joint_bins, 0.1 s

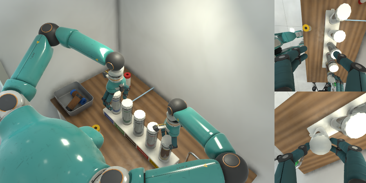R joints 95 72 -86 116 -85 76 -168, 411 -218 204, 0 1 -100, 62 79 1, 47, tips 0 -32 145, 12 32 146, -12 31 146. L joints 112 49 -79 112 -72 85 73, 374 48 312, 1 0 -100, 98 -22 1, 70, tips 0 44 145, 12 -43 147, -12 -43 147. Torso joints 479. Base. Camera -143 -412 1128, 56 38 -73, 60 -80 4

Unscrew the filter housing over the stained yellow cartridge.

128 128 128 128 128 128 132 79 128 119 130 128 135 129 128 135 129 128 128 128 128 128 128 128 141 128 128 128 128 128 128 128 128 128 128 128 128 128
